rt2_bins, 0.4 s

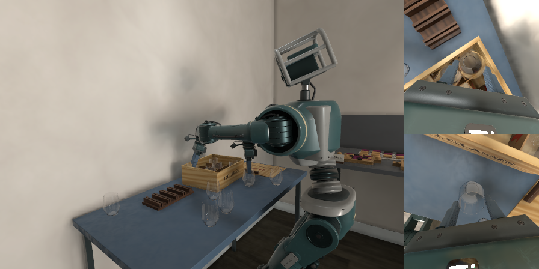R 340 -85 891, 0 0 -100, 57 -82 0, 58. L 614 70 921, 22 26 -94, 76 -65 0, 57. Base. Camera -258 988 1281, 65 -75 -15, -76 -65 -4

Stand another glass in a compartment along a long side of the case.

0 128 128 128 128 128 128 136 128 128 111 128 128 128 136 128 128 128
